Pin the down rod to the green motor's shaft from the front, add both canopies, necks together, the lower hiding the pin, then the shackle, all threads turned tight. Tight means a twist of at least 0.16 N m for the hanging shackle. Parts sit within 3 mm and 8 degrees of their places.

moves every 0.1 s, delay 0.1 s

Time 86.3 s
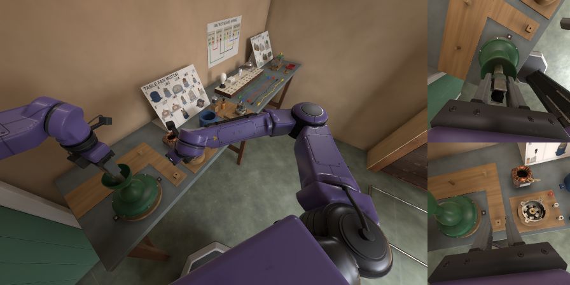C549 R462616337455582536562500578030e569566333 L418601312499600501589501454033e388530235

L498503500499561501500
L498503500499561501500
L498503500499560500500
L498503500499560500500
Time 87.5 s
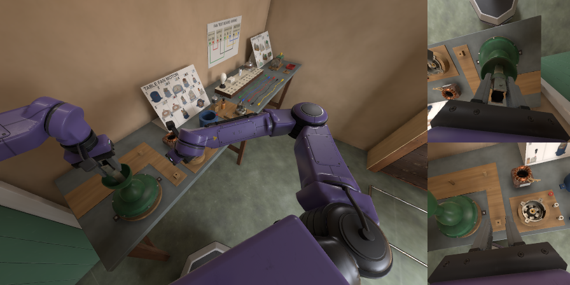C549 R462616337455582536562500578030e569566333 L418601312500600500411500454033e387533235

hold
hold
L500499499500496500500
L500499499500477500500
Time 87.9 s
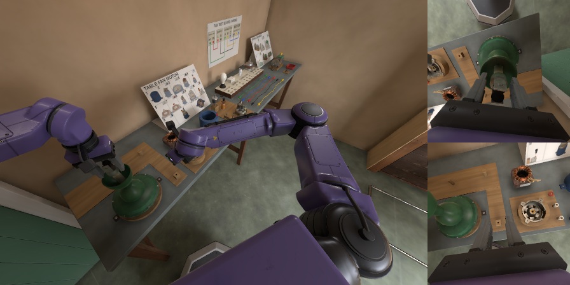C549 R462616337455582536562500578030e569566333 L418602312499600500410499456050e387533235

L500500500501455500500
L500500500501440500500e503496500
L500500500501436500500
L500500500500435500500
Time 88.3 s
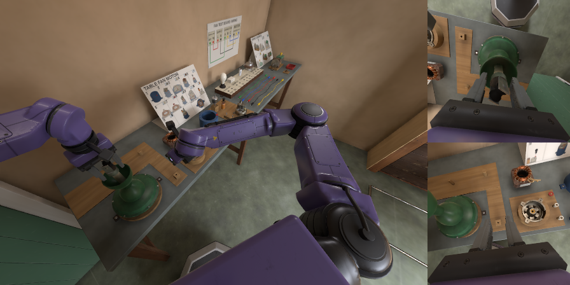C549 R462616337455582536562500578030e569566333 L418602312499600500449499414050e387532235

L500500500501435500500
L500500500501435500500
L500500500501436500500
L500499500500435500500
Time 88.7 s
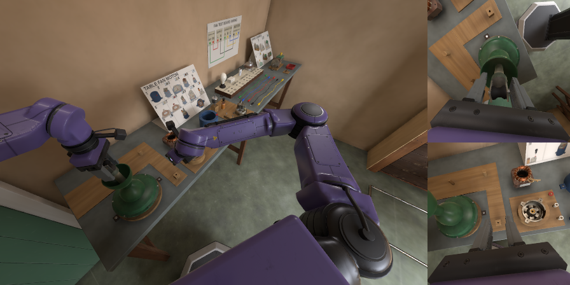C549 R462616337455582536562500578030e569566333 L418602312499600500530500404050e388531235

L500499500500435500500
L500500500501435500500
L500501500501436500500
L500500499501436500500
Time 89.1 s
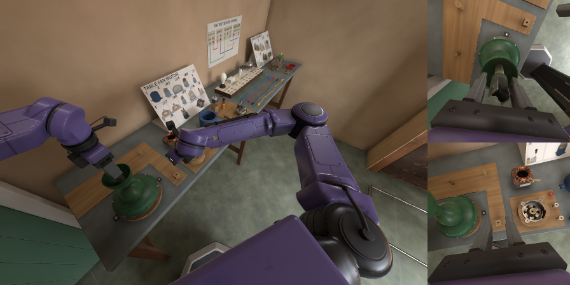C549 R462616337455582536562500578030e569566333 L418602312499600500591501458050e388531235

L500500499500435500500e504495500
L500500500500435500500
L500500501501435501500
L501500500501436501500
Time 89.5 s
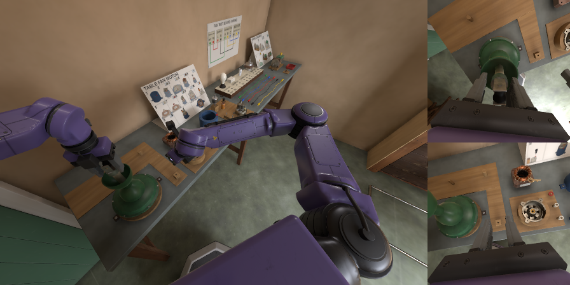C549 R462616337455582536562500578030e569566333 L418602312499600500592501540050e389529235

L501500499501436500500
L500500500500435500500
L499499500500435500500
L500499500500435500500
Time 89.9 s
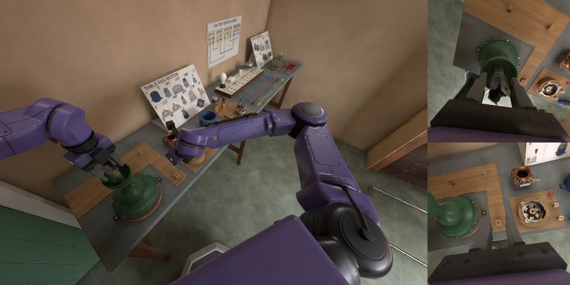C549 R462616337455582536562500578030e569566333 L418602312499600500532501595050e390528235

L500500500501436500500
L500500500501436500500
L500500500501435500500e506493500
L500500500500435500500
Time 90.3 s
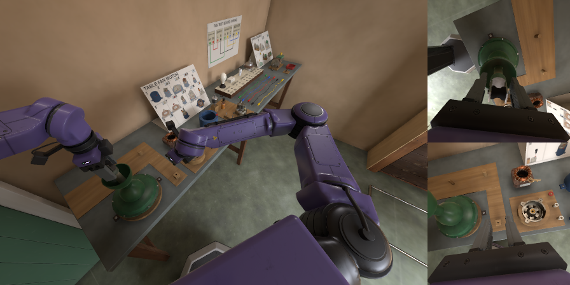C549 R462616337455582536562500578030e569566333 L418602312499600500452500587050e391527235

L501500500500439500500
L500499500500459500500
L500500499500481500500
hold
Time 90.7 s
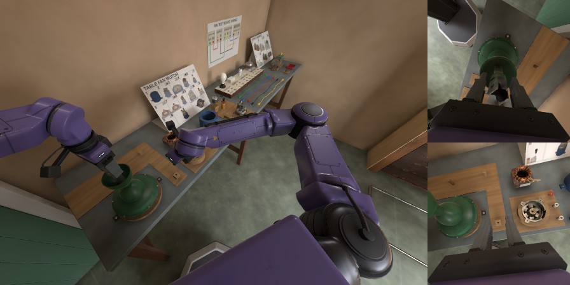C549 R462616337455582536562500578030e569566333 L418602312499600500408499539050e393525235

hold
L500500500500500500500
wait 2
L500500500500500500460
L500500500500500500460
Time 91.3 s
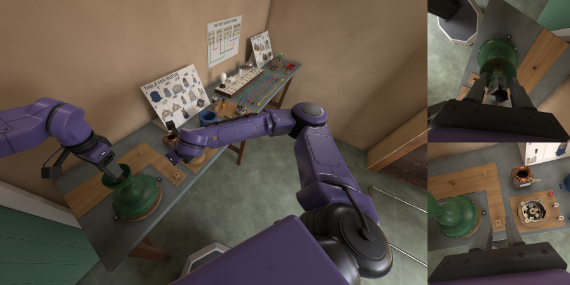C549 R462616337455582536562500578030e569566333 L418602312499600500407499537050e393525235

L500500500500500500464
hold
L500500500500504500500
L500500500500523500500
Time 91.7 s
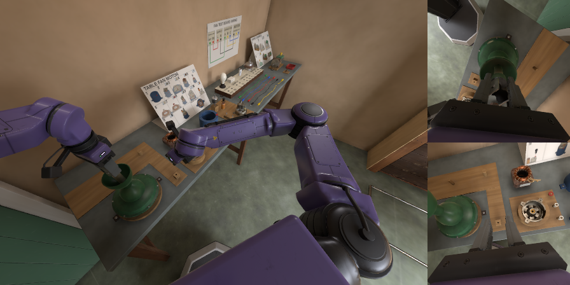C549 R462616337455582536562500578030e569566333 L418602312499600500407499537034e393525235

L500500500500545500500
L500500500500560500500
L500500500499564500500
L500500500499565500500
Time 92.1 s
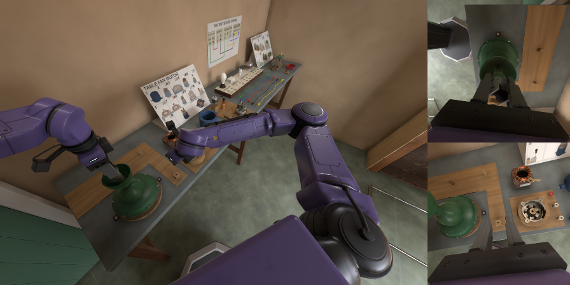C549 R462616337455582536562500578030e569566333 L418602312499600500442499581034e392526235

L500500499499565500500
L500500499499565500500
L500500499499565500500
L500500499499564501500
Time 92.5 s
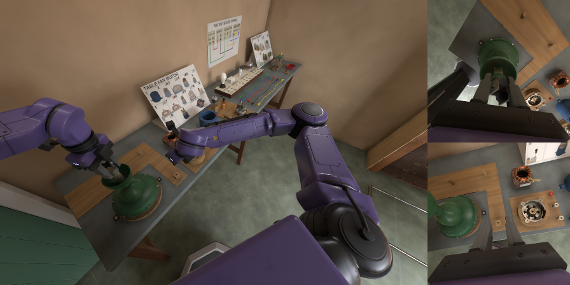C549 R462616337455582536562500578030e569566333 L418602312499600500522500598034e390528235

L500500499499564501500
L500500499499565501500
L499500499499565501500
L499500499499565501500
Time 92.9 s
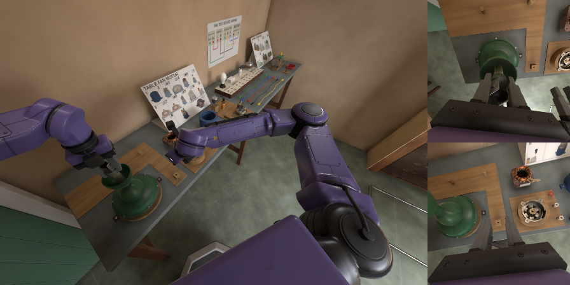C549 R462616337455582536562500578030e569566333 L418602312500600501587500549034e389530235

L499500499499565501500
L499500499499565501500
L499500499499564501500
L499500500499564501500
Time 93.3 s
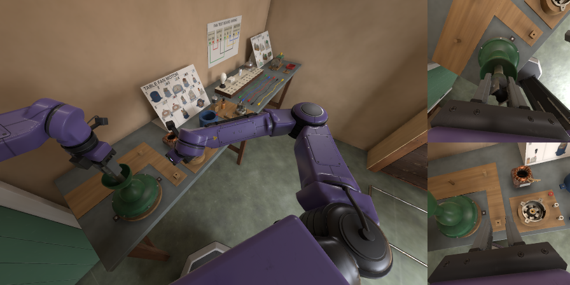C549 R462616337455582536562500578030e569566333 L418602312500600501595500468034e388531234

L499500500499565501500
L499500500499565501500e502498501
L499500499500565501500
L499500499500565501500
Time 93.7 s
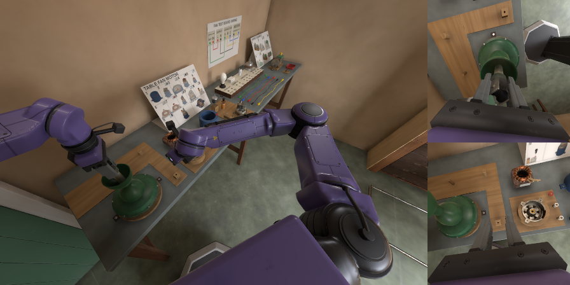C549 R462616337455582536562500578030e569566333 L418602312500600500540500408034e388532235

L499500500500565501500
L499500500499565502500
L499500500499564502500
L499500500500565501500
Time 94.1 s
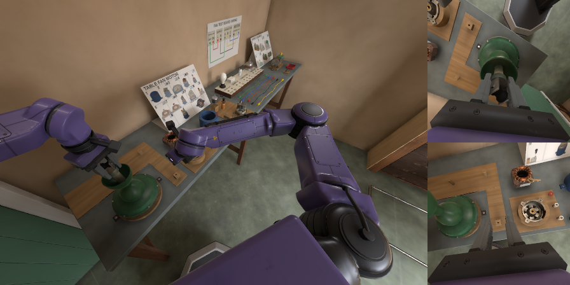C549 R462616337455582536562500578030e569566333 L418602312500600500458500409034e387532235

L499500500500561501500
L499500500500542501500
L499500500500519501516
hold
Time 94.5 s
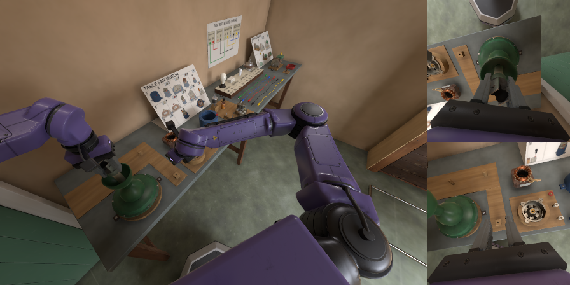C549 R462616337455582536562500578030e569566333 L418602312500600500411500454034e387533235

hold
L500500500500500501500
L500500500500496501500
L500500500500477500500
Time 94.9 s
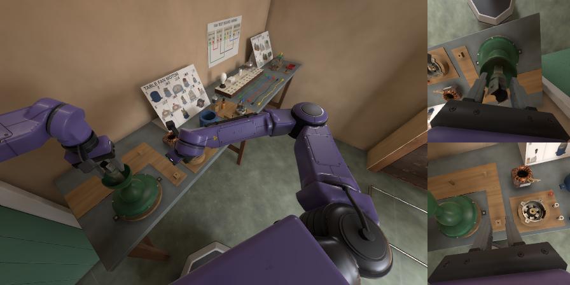C549 R462616337455582536562500578030e569566333 L418602312499600500411499455050e387533235

L500500500500455500500
L500500500501440500500
L500500499501436500500
L500500499501436500500e502496499
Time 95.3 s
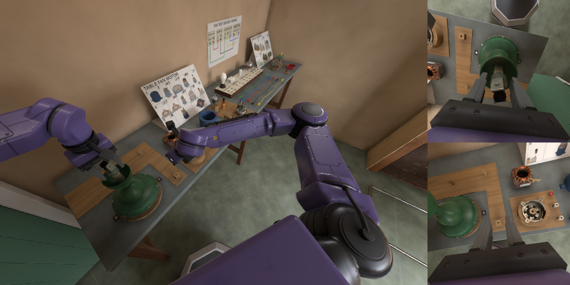C549 R462616337455582536562500578030e569566333 L418602312499600500449499414050e387532235

L500500500501435500500
L501499500501435500500
L500499500501435500500
L500500500500436500500
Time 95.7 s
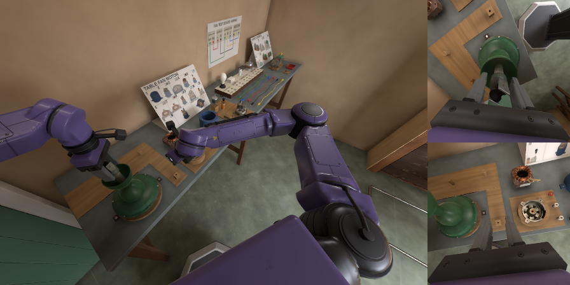C549 R462616337455582536562500578030e569566333 L418602312499600500530500405050e388531235

L500500500500435500500
L500500500501435500500
L500500500501435500500
L500500499501436500500
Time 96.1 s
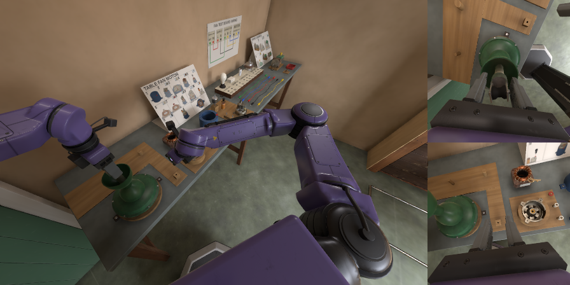C549 R462616337455582536562500578030e569566333 L418602312499600500591501458050e388531235

L500500500501436500500
L500500500501436500500e504495500
L500500500500435500500
L500499500500435500500
